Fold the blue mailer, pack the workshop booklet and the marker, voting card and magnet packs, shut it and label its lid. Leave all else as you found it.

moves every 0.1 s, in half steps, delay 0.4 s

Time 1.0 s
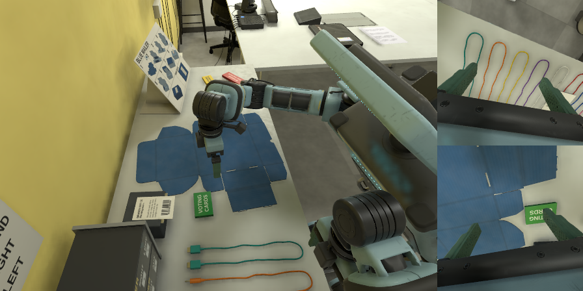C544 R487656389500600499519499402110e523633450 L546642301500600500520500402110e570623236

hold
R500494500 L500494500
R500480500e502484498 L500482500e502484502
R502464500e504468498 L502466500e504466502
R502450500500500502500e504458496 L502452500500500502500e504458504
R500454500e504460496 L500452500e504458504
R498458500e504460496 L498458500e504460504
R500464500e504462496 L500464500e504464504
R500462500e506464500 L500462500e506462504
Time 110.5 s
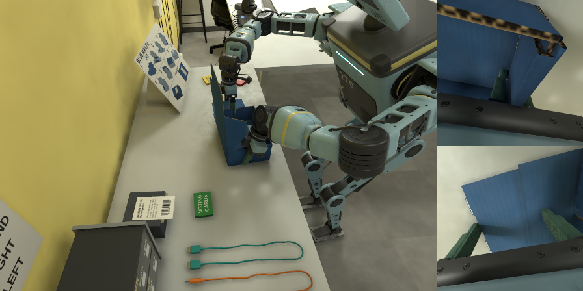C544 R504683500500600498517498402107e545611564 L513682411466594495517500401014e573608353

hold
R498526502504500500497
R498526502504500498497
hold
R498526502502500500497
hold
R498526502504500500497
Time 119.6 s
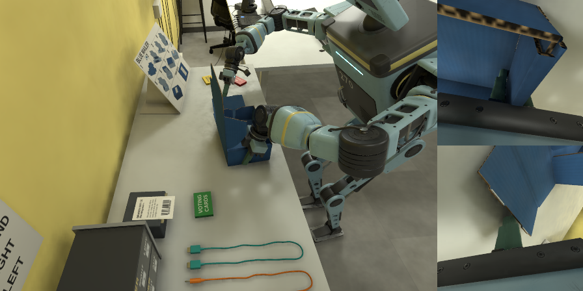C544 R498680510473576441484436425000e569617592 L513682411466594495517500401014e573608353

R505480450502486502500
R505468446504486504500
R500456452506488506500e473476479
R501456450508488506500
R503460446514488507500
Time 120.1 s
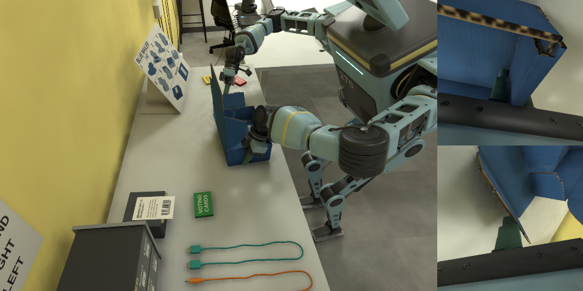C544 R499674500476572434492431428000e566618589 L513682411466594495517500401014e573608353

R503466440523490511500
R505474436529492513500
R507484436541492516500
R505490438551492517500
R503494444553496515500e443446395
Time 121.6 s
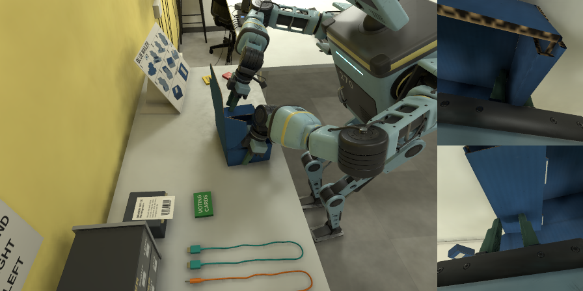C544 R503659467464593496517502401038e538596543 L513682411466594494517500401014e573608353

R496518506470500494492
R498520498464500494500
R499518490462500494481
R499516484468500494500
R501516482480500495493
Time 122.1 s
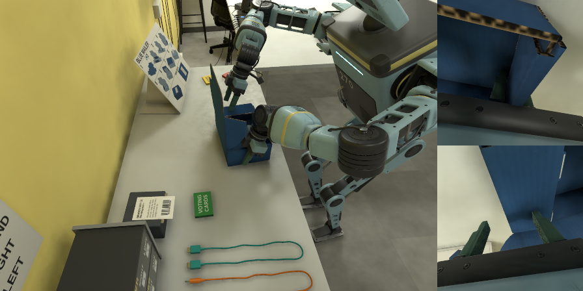C544 R502660472466593483517489402075e541598553 L513682411466594494517500401014e573608353

R499518484500500500500
R499520490518500503495e484486467
R498524496528500505500
R498530500532500504493
R498532502528500503500
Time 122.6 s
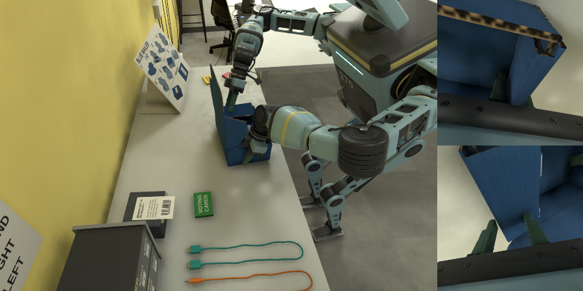C544 R502664469470587460516463408047e544607563 L513682411466594494517500401014e573608353

R496530504522500503491
R496532506518500501500
R496530504514500501490
R496528508512500501488
R498532506508500502490
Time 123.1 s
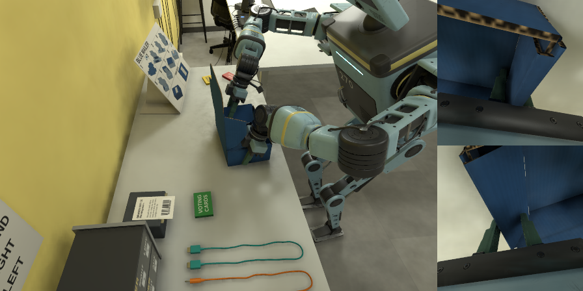C544 R502670469467592482517487402030e540604553 L513682411466594494517500401014e573608353

R500534508508500500500
R504532508506500498493
R504528506502500498487
R504530504
hold
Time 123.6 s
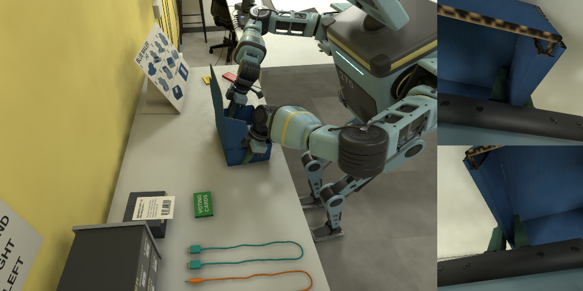C544 R502675471464593492517498401013e538604548 L513682411466594494517500401014e573608353

hold
hold
hold
R506530504
R506532504500500496507
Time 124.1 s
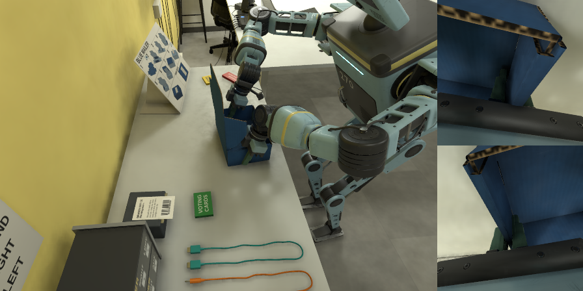C544 R502676471463593494517500401008e538605547 L513682411466594494517500401014e572608354

R506536502
R504538500
R502536498
R502538498
R500536498
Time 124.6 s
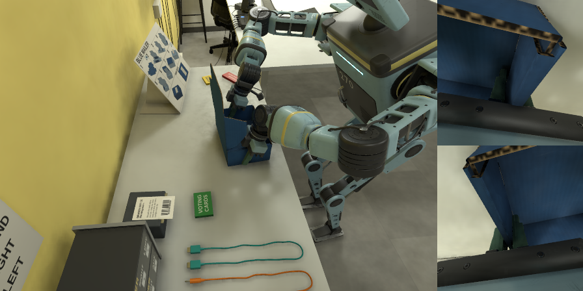C544 R503677471464593495517501401009e538605547 L513682411466594494517500401014e573608354

R500536498
R500542498
R500546498
R500546498
R498542498498500500515
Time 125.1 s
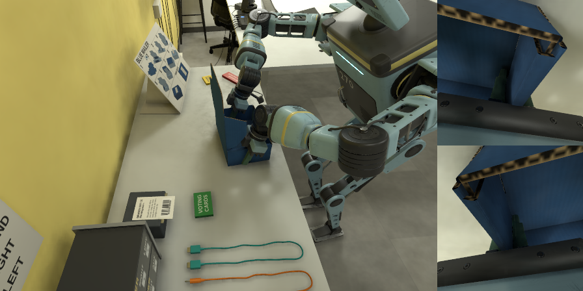C544 R503680471464593494517501401009e538607547 L513682411466594494517500401014e573608354

R498540498498500502504
hold
hold
hold
hold
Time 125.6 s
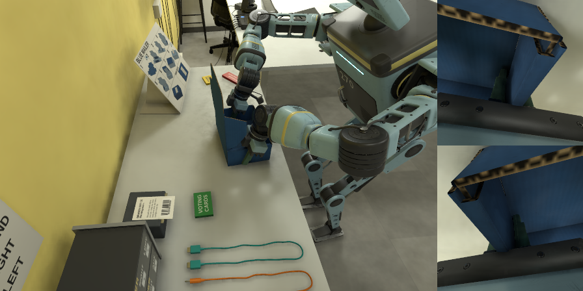C544 R503682471466594494517500401021e538608546 L513682411466594494517500401014e572608354

R494540500
hold
hold
hold
R494516500502502506512 L496498498498500504512
R496488500 L498472498
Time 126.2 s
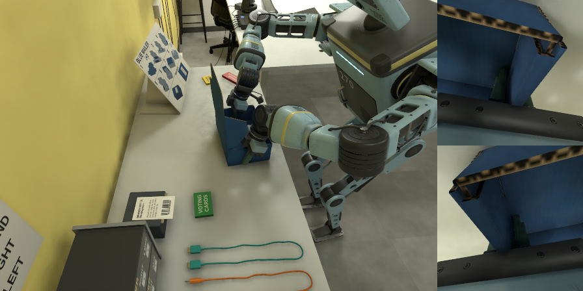C544 R503682471467594493517499401013e538608547 L513682411466594494517500401014e572608354

R502448500e502464508 L504434500
R514412501e507446516 L516406503e513446485
R522396503e511442521 L524398503e513438489
R522406503e509448516 L522406503
R512446501 L512446501
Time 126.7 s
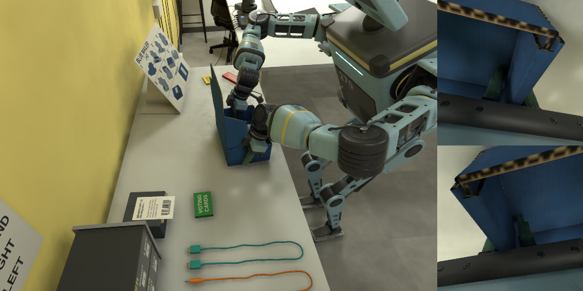C544 R503681471468594494517500401026e538608547 L512680411466594494517500401026e573607353

R504484502500500500500
R498498500 L498500500
L500502500
hold
hold
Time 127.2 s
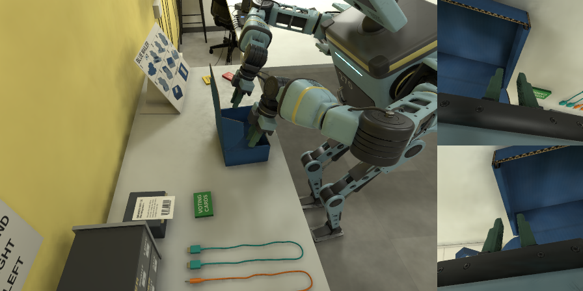C544 R508659472465593494516500401026e540595550 L517657412464593494517500401026e576595350

R502502500 L502502500
L504502498
R502502500 L504502498
hold
hold
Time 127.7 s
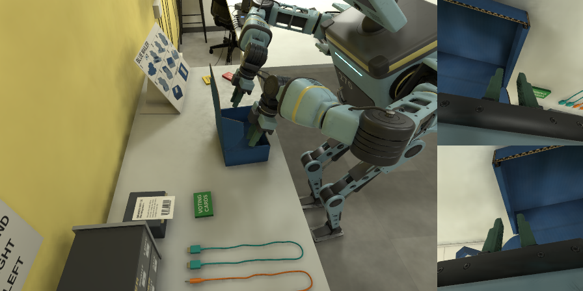C544 R508659472465593494516500401026e540595550 L517656412465593494517500401026e576595350

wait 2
R502500502 L502500502 B501501500
R502500504 L504500504 B501503499
R502500504 L504500506 B502504498
R502502506500498500500 L504502506 B502504498
R502502508 L504502508 B503505498
R505502512 L507502512 B504506498
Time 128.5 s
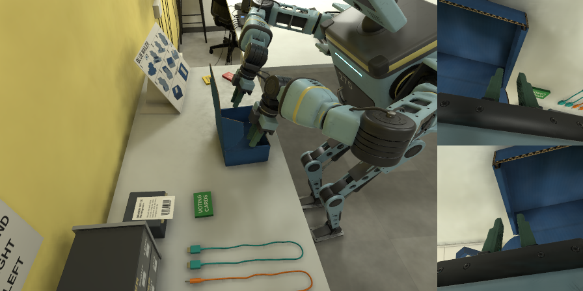C544 R508659472465593494517500401026e540595550 L518656412465593494517500401026e577595350

R506500510 L507500512500498500500 B504508498
R507500512500498500500 L509500512 B504509497
R507500512 L511500513 B505509496
R507500514 L511500513 B506509496
R507502516 L509500516500498500500 B506510496
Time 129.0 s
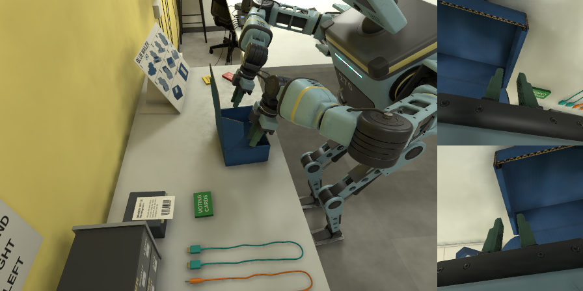C544 R508659472465593494517500401026e540595551 L518657412465593494516500401026e574594348

R507502518500498500500 L511500515 B506511496
R509500518 L513500517500498500500 B507512496
R509500518500498500500 L513500519 B507513496
R507500520 L513502519500498498500 B507514495
R509500520500498500500 L513502519 B507514495
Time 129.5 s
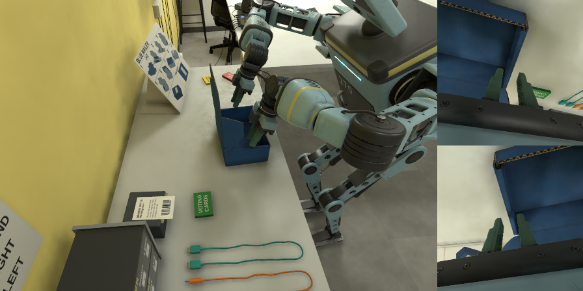C544 R508659472465593494516500401026e541595550 L518657412465593494517500401026e569594346

R511500519 L515500521500498500500 B508514495
R511500521500498500500 L515500521 B508514495
R509500522 L513500521500498500500 B508514494
R509500522502498500500 L515500521500498500500 B508515494
R511500521502496500500 L515500523500498500500 B509515494
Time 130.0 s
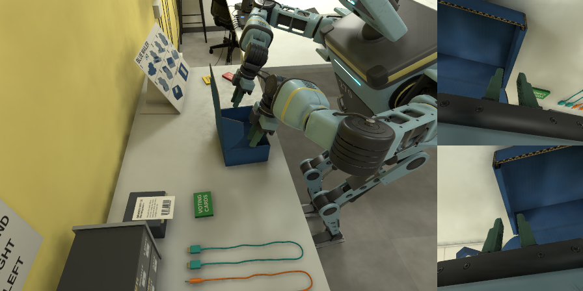C544 R508659472464593494516500401026e543596550 L518657412465594494516500401026e562594343

R511502521 L515500521500498500500 B509515495
R511502521500498498500 L515500521 B509515495
R511500521 L515500521500498500500 B508515494
R511498521500498500500 L515500523500498500500 B508515494
R511500521e517498521 L515500521500498500500 B508514495
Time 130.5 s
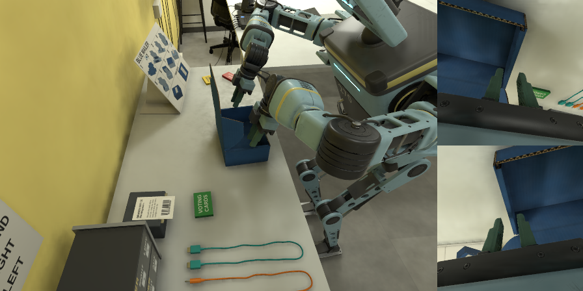C544 R508659472464593494517500401026e545596550 L518656412465593494516500401026e554593341

R509502522500498500500e519494523 L515500521500498500500 B508514495
R509502520 L513500521500498500500 B508514495
R509500520500498500500 L515502521500498500500 B507513495
R509498518 L513500519500498500500 B507513495
R509500518500498500500 L513500519500498500500 B507512495
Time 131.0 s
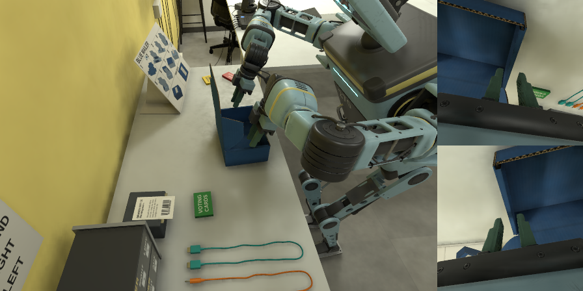C544 R508659472465593495516500401026e548596549 L518656412465593494516500401026e546593340

R509502518 L511500517 B507512496
R507502518500498500500 L511500515500498498500 B506511496
R507500514 L511500513 B505510496
R507498514500498500500 L511500513500498500500 B505509496
R507500514 L509500514 B505509497
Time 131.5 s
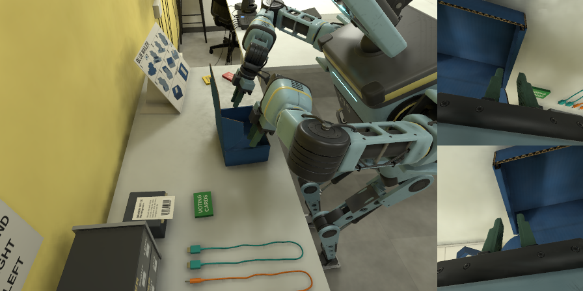C544 R508659472464593494516500401026e552597548 L518657412464593494516500401026e540592339

R505500512 L507500512 B505508497
R504500510 L506500510 B504507498
R504500508500498500500 L506500510 B503506498
R504500508 L506500508500498500500 B503505498
R504500506 L504500506 B502504498
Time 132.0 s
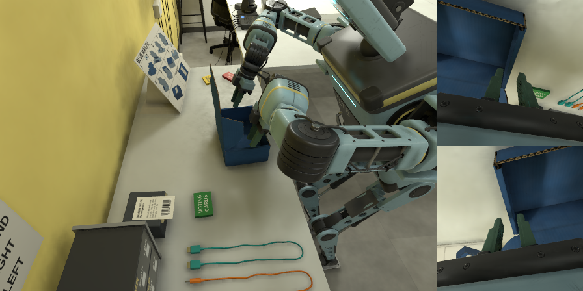C544 R508659472464593494517500401026e555598547 L518657412465593494516500401026e535592339

R502500504 L502500504 B502503499
R500500504
R500500502 L500500502 B500501500
L500500502
hold
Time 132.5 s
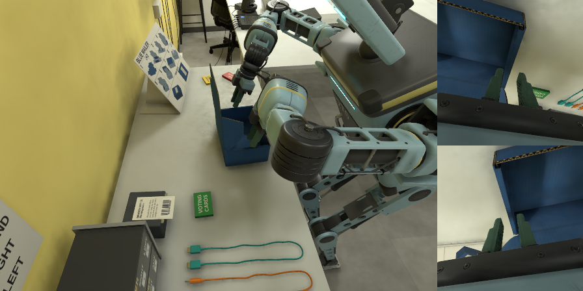C544 R508659472465593494517500401026e557598546 L518657412465593494516500401026e532592339

hold
hold
R530480533498516492540 L528488467500476496540
R556460569495532486540 L555480429502450492540
R547466600495538486540 L549482401504440492540
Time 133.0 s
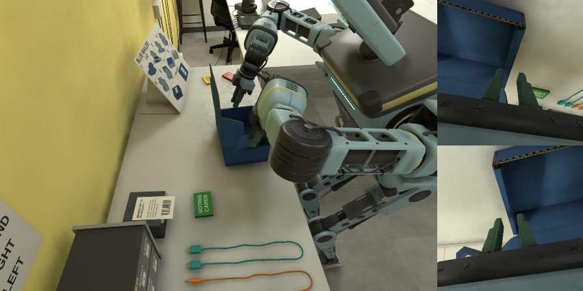C544 R508659472465593494516500401026e557598546 L518657412465593494516500401026e532592339

R524486619495538488536 L528494384503440490540
R506500628495540486500 L512500375505440490540e543506390
R500506628497540486500 L506504376505440490537e554504385
R501514630497540486500 L502506374506440492500
R500522628495538486500 L498508374506440494500
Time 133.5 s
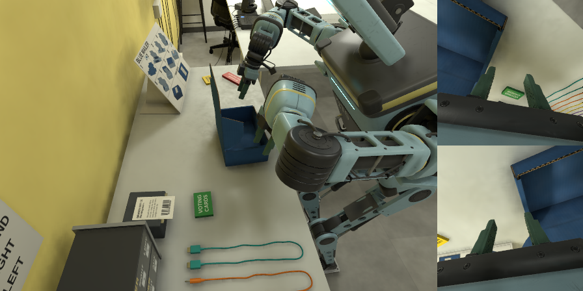C544 R516653485471596498498497400057e569599554 L526654399471595487544501410059e534591330

R498534624495538486500 L490510376508442494500
R496546622497538486500 L486516375508442494500e586522412
R496550618497538486500 L484518377508440496500e588520421
R496552618495540486500 L482516377508440498500e589518433
R496554616495540486500 L482518377508442500500
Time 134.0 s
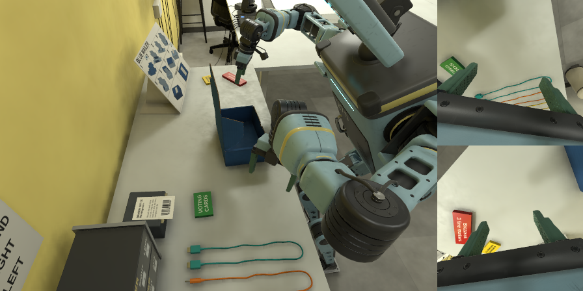C544 R517656519483598501462495408079e590607561 L527655366488598482585501447110e550594300

R496550610497536486500 L480516377508442500500
R497530568500522492500 L480516377508442502500
R499512524 L480516375508440504500
L482516373508440504500
L482516375508442504500
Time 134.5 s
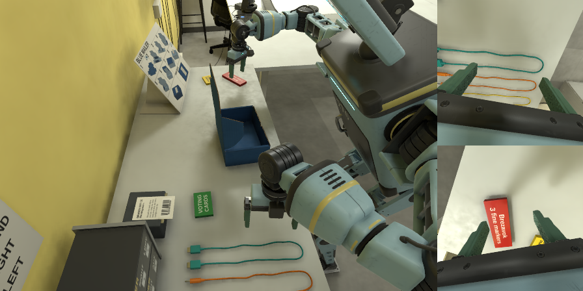C544 R516669551497600500431498428079e594608562 L523659332500599488600500500110e574600280

R498500500 L480516377508442506500
L480516377506442508500e528500491
L480516375506442508500
L480516375504442510500
L482518375504442510500
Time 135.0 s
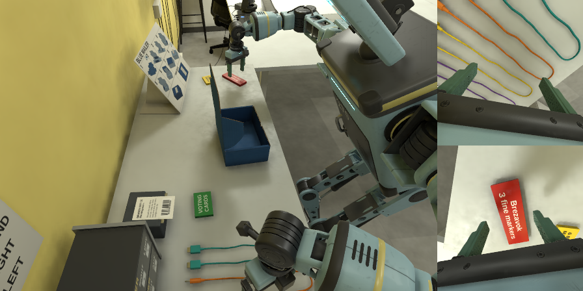C544 R515673560500600500424500435079e592608561 L519664297502600498585499553110e590605273

L480518373503442510500
L478516375503442510500
L480516379501444510500
L483514401500454508500
L486512423498464506500
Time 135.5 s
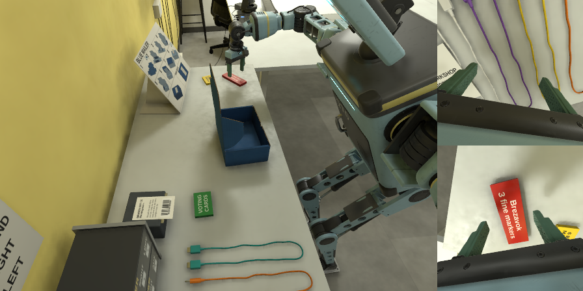C544 R515673560500600500424500434079e592608561 L515668263494600504545499590110e594607272

L485510433498468506500
L487510445498474506500
L490506468498486502500
hold
hold
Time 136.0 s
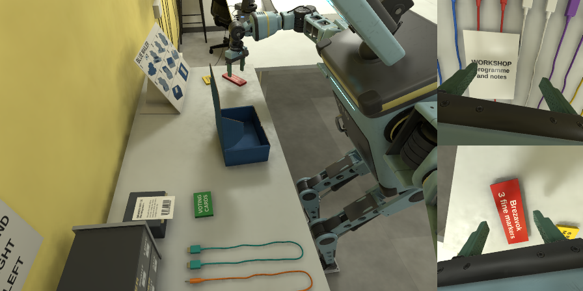C544 R515673560500600500424500434079e592608561 L511672233485599501499499600110e584609275

hold
hold
hold
R500498500
L498498500
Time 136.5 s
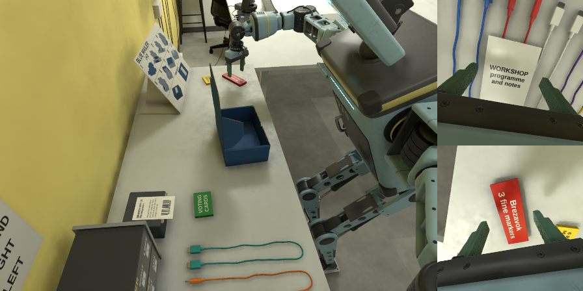C544 R515673560500600500424500434079e592608561 L510673226483599498487500599110e576611278

hold
hold
hold
R492522502500500500503 L506514502
R484542505500500500494 L512528503
R488544503 L514534503
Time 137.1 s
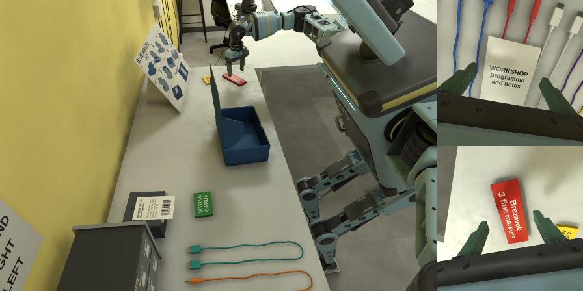C544 R515673560500600500425500434079e592608561 L510672225483599498487500599110e576611278

R496534500 L510532503
R500520500 L508526502
R500508500500500500464 L504520502
L500516502
L498516500
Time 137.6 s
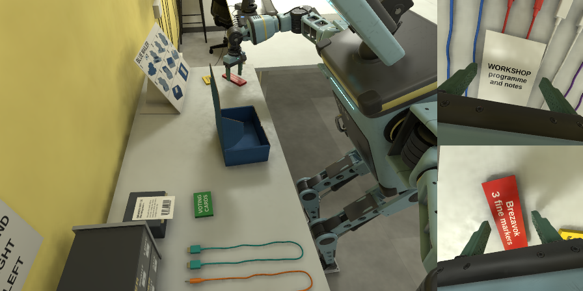C544 R513680560500600500424500434073e589609561 L512678226483599498487500599110e579612277

hold
L500506500500500500481
hold
L500506500
hold
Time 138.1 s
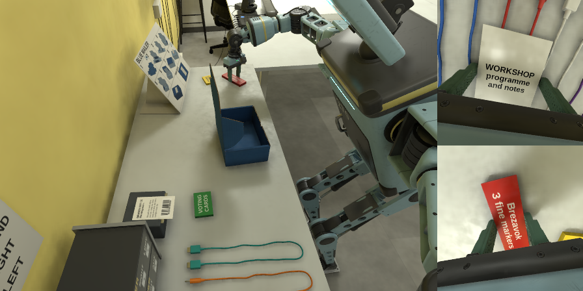C544 R513682560500600500424500434048e588609561 L512682226483599497487501599110e579614277

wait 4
L500492502
L500472504502504500500
L501430512502514502500
L503400528500526500500
R500500502 L509418554498530500500
